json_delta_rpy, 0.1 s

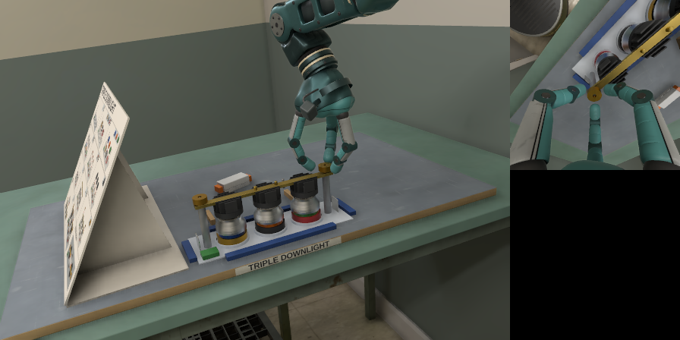R 531 160 940, 7 3 -100, 90 43 8, 33, tips 0 -25 152, 21 12 152, -21 12 153. Base. Camera -171 391 1219, 92 -14 -36, -19 -97 -11

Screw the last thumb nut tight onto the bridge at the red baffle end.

{"arm": {"position": {"x": 0.4, "y": 0.8, "z": 0.2}, "rotation": {"roll": -1.0, "pitch": 0.8, "yaw": 12.2}}}
